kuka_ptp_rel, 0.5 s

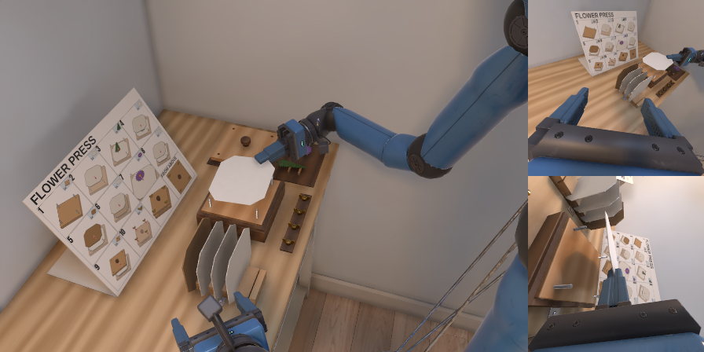R joints 37 12 68 79 -86 -8, 555 -300 946, 62 76 -19, 13 14 98, 0. L joints 26 -7 127 55 -91 125, 472 206 1073, 61 -61 -50, -71 -71 0, 94. Torso joints 759. Base. Camera 265 556 1757, 23 -68 -69, -95 -31 0

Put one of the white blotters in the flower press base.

R: PTP_REL {A1 1.26, A2 4.75, A3 -12.32, A4 3.30, A5 -0.28, A6 -13.25}
R: GRIP(0.1)
